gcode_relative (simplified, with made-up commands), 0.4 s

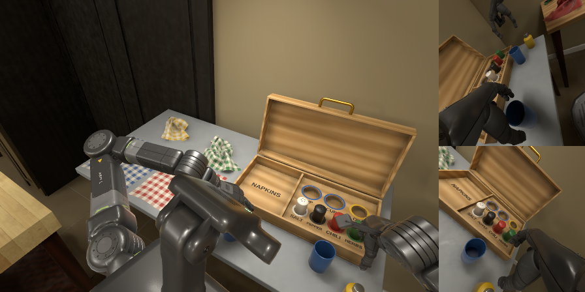R 445 -215 149, 0 0 -100, 98 21 0, 74, tips 15 2 124, 23 91 126, 7 91 126, -10 41 66, -22 40 59. L 353 120 89, 0 0 -100, -61 79 0, 74, tips 15 -2 125, 24 -91 125, 6 -92 125, -10 -40 66, -21 -40 59. Base. Camera -24 -144 724, 61 49 -62, 62 -78 -1

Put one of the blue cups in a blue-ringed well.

T1 G91 G1 X0.0 Y-0.3 Z0.0 A0.0 B0.0 C0.0 S74.2
T2 G91 G1 X-0.4 Y-0.1 Z-18.1 A0.0 B0.0 C0.0 S74.0
